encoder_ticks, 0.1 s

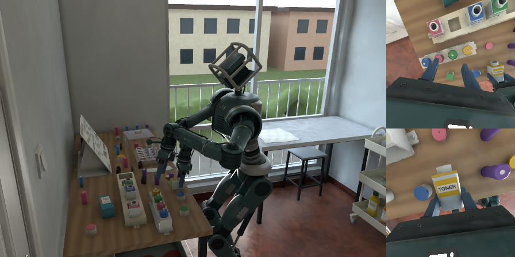R joints 63 -7 -90 89 -127 91 87, 348 138 51, 17 5 -98, 14 -99 -2, 45. L joints 73 70 -67 117 75 -90 26, 445 324 202, 26 5 -97, -31 -94 -13, 54. Torso joints 373. Base. Camera 431 1626 853, -9 -94 -32, -100 10 1
2770,1971,1021,3065,607,3080,3042,45,2878,2843,1282,3381,2905,1023,2345,54,373,0,0,2048

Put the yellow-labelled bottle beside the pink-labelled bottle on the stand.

2810,2028,1064,3152,641,3068,2969,30,2879,2841,1283,3379,2908,1022,2345,54,373,0,0,2048
